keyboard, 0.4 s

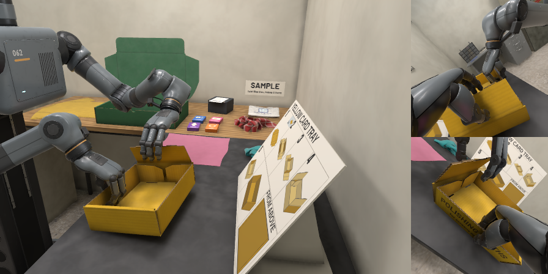R -245 413 633, 0 100 0, 99 0 -16, 0, tips 17 41 124, 24 55 124, 6 54 124, -13 51 120. L -146 328 726, -8 95 -30, 25 31 92, 47, tips 17 -14 123, 26 -78 124, 6 -79 124, -15 -78 121. Base. Camera 444, 0 35 93, 100 -1 0

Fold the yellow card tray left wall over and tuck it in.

R> a1 r1 s1 L> a4 r1 s17 k5 j1 x3
